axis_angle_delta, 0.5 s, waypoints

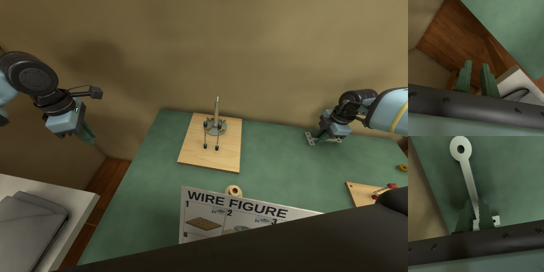R 506 -576 4, 0 0 -100, -97 26 0, 11. L 538 281 161, -1 0 -100, -99 -17 1, 17. Base. Head -10 52. Camera 202 -13 531, 61 -11 -79, -17 -98 0

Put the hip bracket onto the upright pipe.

right position: 0.9 4.5 8.9; rotation: 0.00 0.00 1.00 13.4; gripper: 0.0
left position: 0.0 0.0 0.0; rotation: -0.26 0.91 0.33 0.1
base: 0.0 0.0 0.0
